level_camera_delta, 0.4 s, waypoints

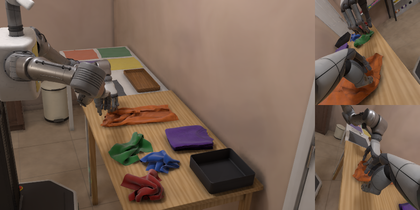R -249 836 1619, 2 99 10, 18 -11 98, 33, tips 15 26 134, 25 76 135, 7 75 135, -11 76 131. L -233 911 1779, 1 100 -1, -51 2 86, 19, tips 16 -33 134, 25 -68 135, 7 -68 135, -11 -69 131. Base. Camera 1747, 2 44 90, 100 -4 0

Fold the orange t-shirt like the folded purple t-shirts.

R500500500t500500500i500499500m500499500r500500500 L502538499502502501510t499505500i500495500m500495500r500495500 B500500500
